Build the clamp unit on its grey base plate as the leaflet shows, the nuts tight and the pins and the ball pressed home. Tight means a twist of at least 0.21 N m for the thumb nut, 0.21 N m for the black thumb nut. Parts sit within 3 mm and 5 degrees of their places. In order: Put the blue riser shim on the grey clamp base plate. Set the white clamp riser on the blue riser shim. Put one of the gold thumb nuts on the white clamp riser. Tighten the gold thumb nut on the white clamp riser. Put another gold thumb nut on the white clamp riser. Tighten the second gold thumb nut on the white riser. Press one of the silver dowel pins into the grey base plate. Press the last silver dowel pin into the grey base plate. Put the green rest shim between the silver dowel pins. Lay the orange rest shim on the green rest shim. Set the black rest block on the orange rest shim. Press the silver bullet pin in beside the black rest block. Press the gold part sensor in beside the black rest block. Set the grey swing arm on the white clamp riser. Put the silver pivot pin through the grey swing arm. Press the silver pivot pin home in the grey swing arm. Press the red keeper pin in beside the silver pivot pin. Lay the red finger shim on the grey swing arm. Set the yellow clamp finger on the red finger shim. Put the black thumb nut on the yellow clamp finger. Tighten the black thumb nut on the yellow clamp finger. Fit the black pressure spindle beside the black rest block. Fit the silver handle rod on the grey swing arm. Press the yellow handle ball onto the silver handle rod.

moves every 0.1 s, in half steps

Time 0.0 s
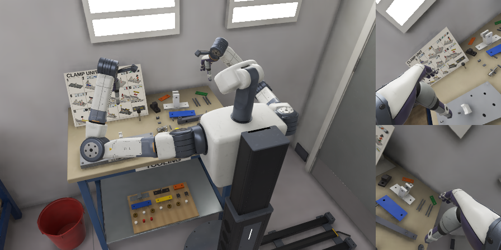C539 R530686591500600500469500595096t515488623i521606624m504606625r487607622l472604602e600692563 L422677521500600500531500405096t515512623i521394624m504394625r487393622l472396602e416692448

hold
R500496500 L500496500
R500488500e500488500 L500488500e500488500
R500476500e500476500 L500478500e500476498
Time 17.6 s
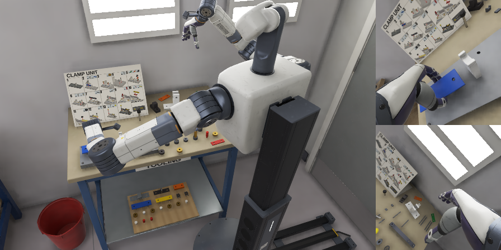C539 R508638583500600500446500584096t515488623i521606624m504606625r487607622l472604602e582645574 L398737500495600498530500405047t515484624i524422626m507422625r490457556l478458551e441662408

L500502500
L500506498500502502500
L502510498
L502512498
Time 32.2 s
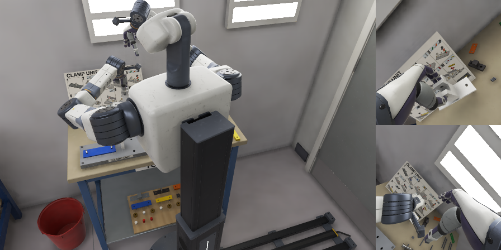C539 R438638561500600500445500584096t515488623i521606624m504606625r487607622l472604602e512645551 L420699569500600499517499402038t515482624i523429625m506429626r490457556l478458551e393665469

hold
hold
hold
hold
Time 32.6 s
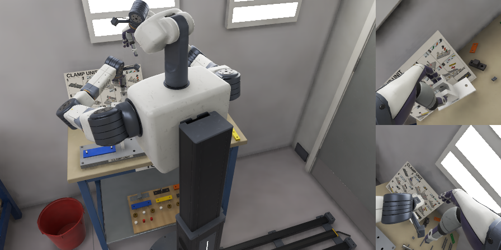C539 R437638560500600500445500584096t515488623i521606624m504606625r487607622l472604602e512645551 L419699569501600499517499402038t515482624i523429625m506429626r490457556l478458551e393665469

hold
hold
L499490494500504500500
L497486490500510500500
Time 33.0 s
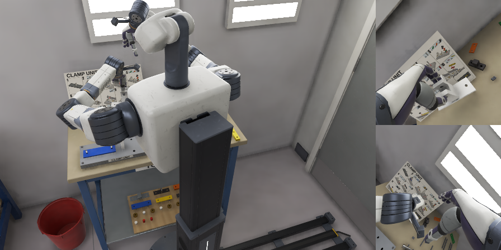C539 R437638561500600500445500584096t515488623i521606624m504606625r487607622l472604602e512645551 L419699568501600499516499401038t515482624i523429625m506429626r490457556l478458551e393665468

L494484483500520500500
L493486475500530500500t500475494i499512497
L491490469500536500500
L490492467502538500500
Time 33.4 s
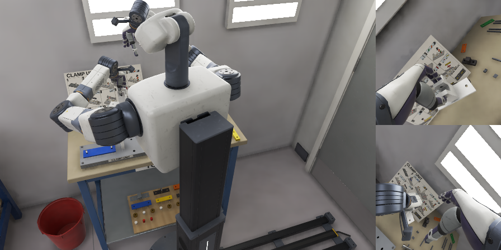C539 R437638561500600500445500584096t515488623i521606624m504606625r487607622l472604602e512645551 L418697563500600499494499400038t514482624i524429625m506428626r490457556l478458551e389665464

L490492467500538498500
L489492469500538498500
L489492469500538498500
L489492469500538500500t502476494
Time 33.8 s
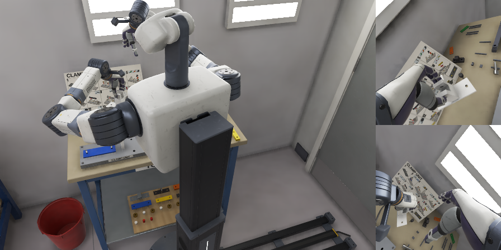C539 R437638561500600500445500584096t515488623i521606624m504606625r487607622l472604602e512645551 L415697557501600499468499405038t514482624i524429625m506428626r490457556l478458551e384665458

L491492469500538500500
L490492467500540500500
L490492467500538500500
L489492469500538500500
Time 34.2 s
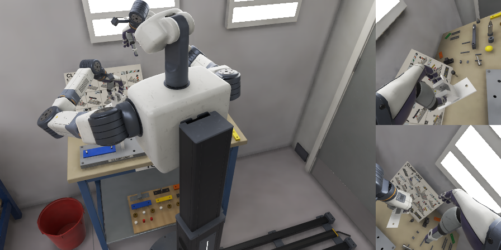C539 R437638560500600500445500584096t515488623i521606624m504606625r487607622l472604602e512645551 L413696550500600500443500418038t514482624i524429625m506428626r490457556l478458551e381665455

L491492469500538498500
L489492469500540498500
L490492467500538500500t503475494e491490493
L490492467500538500500e491488495
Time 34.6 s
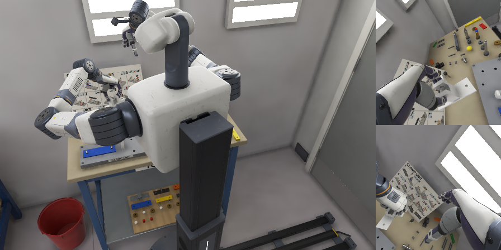C539 R437638561500600500445500584096t515488623i521606624m504606625r487607622l472604602e512645551 L411695544500600500423500436038t514482624i524429625m506428626r490457556l478458551e379664453

L492492467498538500500
L489492469498538500500
L489492469500538500500
L489492469500538500500
